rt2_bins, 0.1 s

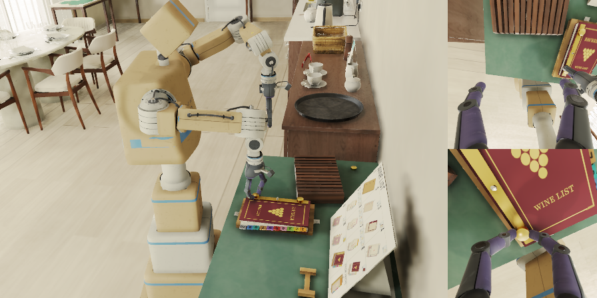R 331 -104 73, 0 0 -100, -69 -73 0, 17, tips 0 -17 145, 0 17 146. L 394 112 304, 0 0 -100, 0 -100 0, 126, tips 0 75 146, 0 -74 147. Base. Camera 318 -1424 1007, -6 87 -48, 100 4 -6

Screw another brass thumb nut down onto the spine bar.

0 128 128 128 127 128 86 250 128 128 128 128 128 128 128 128 128 128 128 128 0 128 128 128 128 128 128 128 128 128
